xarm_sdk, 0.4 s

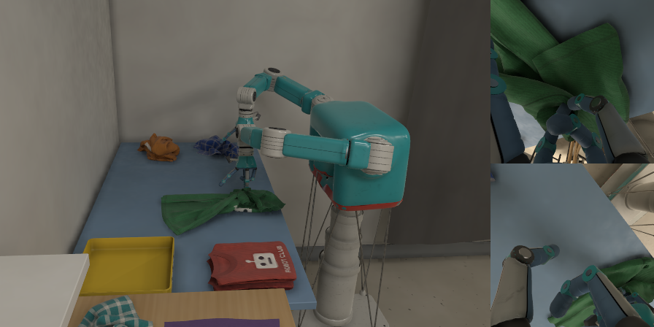R 383 -277 149, 0 1 -100, 2 100 1, 46, tips 0 -30 123, -17 0 79, 0 30 123, -98 0 106. L 401 -61 51, 0 29 -96, -2 -96 -29, 0, tips 0 2 119, 99 0 106, 0 -11 124, 17 0 79. Base. Camera 635 1449 786, -14 -91 -38, -99 13 4
right.set_servo_cartesian([383.5, -277.1, 149.1, 179.6, 0.0, 178.8])
right.set_gripper_position(311)
right.move_thumb(0.0, -29.8, 123.2)
right.move_index(-17.3, 0.0, 78.9)
right.move_middle(0.0, 29.8, 123.3)
right.move_ring(-98.0, 0.0, 106.5)
left.set_servo_cartesian([400.8, -61.0, 50.8, -163.2, 0.5, -1.1])
left.set_gripper_position(0)
left.move_thumb(0.0, 1.7, 119.2)
left.move_index(98.5, 0.0, 105.9)
left.move_middle(0.0, -10.7, 123.8)
left.move_ring(17.1, 0.0, 78.9)
base.move(0.0, 0.0, 0.0)

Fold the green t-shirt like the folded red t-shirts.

right.set_servo_cartesian([383.4, -277.1, 148.9, 179.6, 0.0, 178.9])
right.set_gripper_position(312)
right.move_thumb(0.0, -30.1, 123.3)
right.move_index(-17.3, 0.0, 79.5)
right.move_middle(0.0, 29.5, 123.5)
right.move_ring(-97.8, 0.0, 106.4)
left.set_servo_cartesian([403.1, -72.2, 40.3, -164.6, 0.1, -1.1])
left.set_gripper_position(1)
left.move_thumb(0.0, -1.5, 117.3)
left.move_index(97.9, 0.0, 105.7)
left.move_middle(0.0, -1.2, 119.0)
left.move_ring(17.1, 0.0, 79.5)
base.move(-0.1, 0.0, 0.0)
